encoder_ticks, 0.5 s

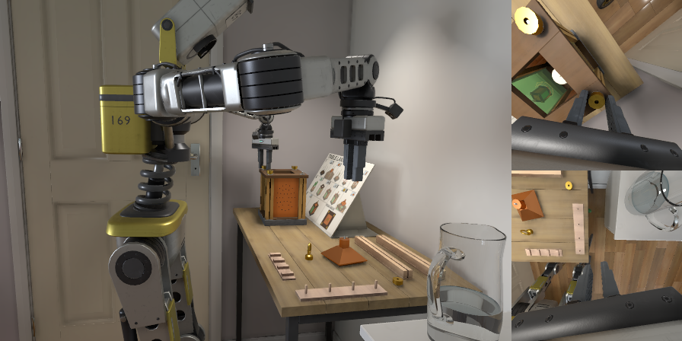R joints 92 49 -82 101 -87 99 29, 450 -224 1087, 0 0 -100, 38 -92 0, 16. L joints 36 101 -51 94 -82 75 -138, 314 558 998, 0 0 -100, -72 70 0, 31. Torso joints 486. Base. Camera 218 -959 1199, 4 99 -14, 100 -4 2
3092,2611,1116,3197,1059,3174,2381,16,2457,3193,1466,3120,1112,2899,472,31,486,0,0,2048

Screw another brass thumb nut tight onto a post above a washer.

3092,2611,1116,3197,1059,3174,2381,16,2441,3193,1479,3120,1113,2897,1190,31,486,0,0,2048
